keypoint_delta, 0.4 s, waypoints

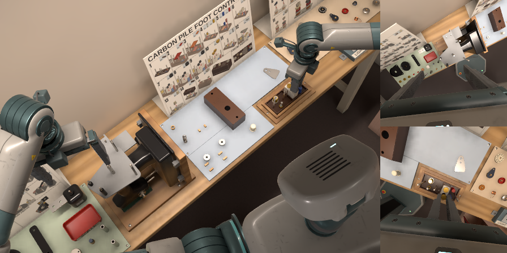R 256 1188 718, 0 100 0, 58 0 81, 17. L -338 860 321, 0 100 0, 94 0 33, 128. Base. Camera 1260, -8 90 44, 100 9 0

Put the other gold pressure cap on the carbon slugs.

R499511500510499514491499487 L500500500500500500500500500 B500500500
